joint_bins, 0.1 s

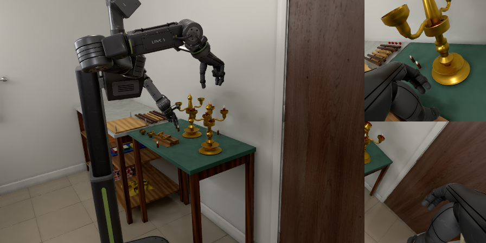R joints 72 125 -59 122 120 -63 -21, 304 -453 521, 0 0 -100, 94 34 0, 55, tips 13 5 105, 20 73 106, 5 73 105, -8 34 55, -17 33 50. L joints 52 65 -109 113 10 -77 161, 388 356 129, 29 -8 -95, -32 -95 -1, 32, tips 12 -17 105, 20 -62 105, 5 -62 105, -8 -34 56, -18 -33 50. Torso joints 930. Base. Camera -82 -1378 695, 27 92 -29, 95 -30 -6

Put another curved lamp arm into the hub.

128 128 128 128 128 128 128 174 128 128 128 128 128 128 128 128 128 128 128 128 128 128 128 123 130 130 123 131 129 138 101 128 128 128 128 128 128 128 128 128 128 128 128 128 128 128 128 128 128 128
